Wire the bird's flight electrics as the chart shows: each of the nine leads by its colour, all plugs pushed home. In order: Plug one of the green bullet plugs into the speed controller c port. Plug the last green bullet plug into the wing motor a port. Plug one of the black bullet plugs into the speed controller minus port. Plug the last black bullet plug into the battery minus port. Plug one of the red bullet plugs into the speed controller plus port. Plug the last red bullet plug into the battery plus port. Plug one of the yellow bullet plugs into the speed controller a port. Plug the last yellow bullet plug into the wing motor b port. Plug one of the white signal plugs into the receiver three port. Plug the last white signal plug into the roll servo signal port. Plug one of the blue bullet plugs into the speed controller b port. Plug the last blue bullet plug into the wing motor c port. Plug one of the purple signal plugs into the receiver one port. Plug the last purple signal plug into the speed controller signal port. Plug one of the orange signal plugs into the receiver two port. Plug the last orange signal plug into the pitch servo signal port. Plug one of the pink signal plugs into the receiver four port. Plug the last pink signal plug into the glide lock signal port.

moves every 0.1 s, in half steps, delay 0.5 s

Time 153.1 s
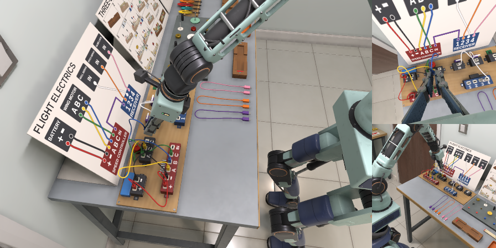C555 R474657356457590507513499599008e571540368

R501508503
hold
hold
R501504498
R501506498
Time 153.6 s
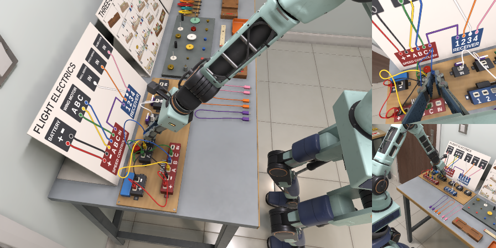C555 R472672360446584507514500599008e564545349

R501508498
R502508501
R502510501
R500510500e495510473
R500512500e493512472
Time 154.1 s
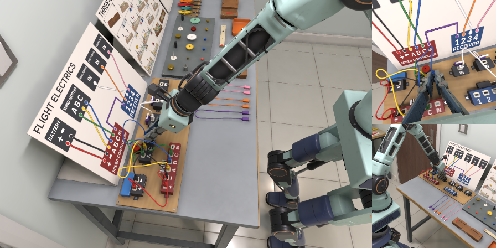C555 R472673360446584507514500599008e564546347

R500514500e493512481
R502516501e492512488
R500518500e492512488
R502518501e492512490
R500522500e491512491
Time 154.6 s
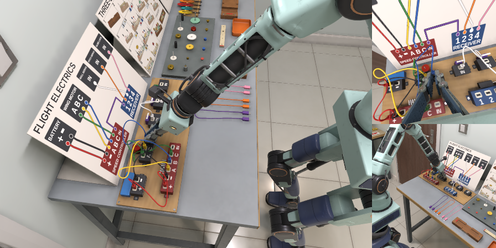C555 R472675360446584507514500599008e562547343

R500524500e488514492
R502526501e487514494
R502520501501500498500e492510498
Re494508504
hold
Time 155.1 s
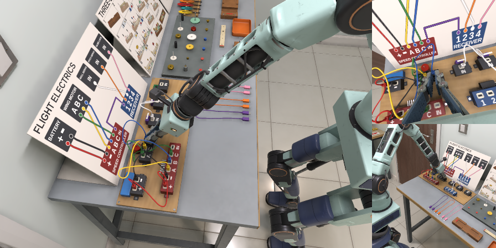C555 R472677360445583507514500599008e561550338

hold
R502512501
R502504501
R502500501
R502498501
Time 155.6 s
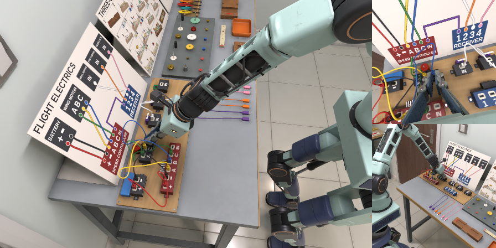C555 R472678360444583508514500599008e560551336

hold
hold
R503498499500500500510
R503498499500500500505
hold
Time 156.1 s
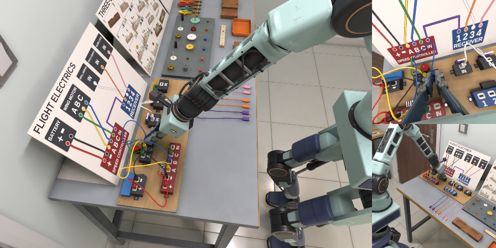C555 R472678360445583508514500599008e561550339

R500498500
hold
R500502500
R500498500
R503490499
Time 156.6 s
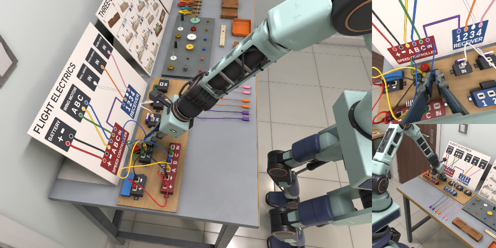C555 R472678360445583508514500599014e561550339

R506480501
R509470500
R513462500499500497511
R521452503500500496500
R525452512499500493500e542466610
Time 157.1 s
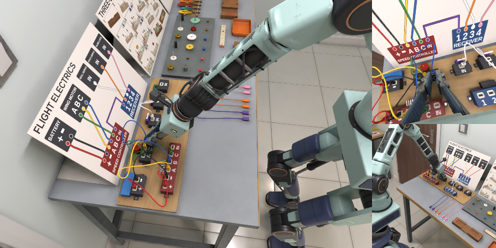C555 R473678360446584508514500599013e561549339

R526462510498500486500
R526472510498500481500
R526476510496500480500
R534480513493500477500
R547478522495500469500
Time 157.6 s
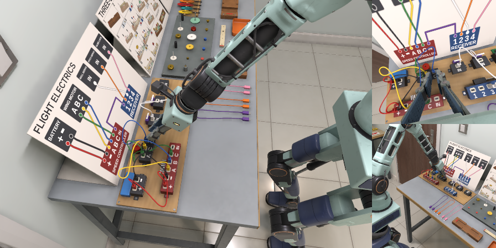C555 R476669361447584508514499599020e568541352

R558480527494500464500
R563484527493500462500
R562492528492500461500
R562496528492500461500
R564498529493500462500
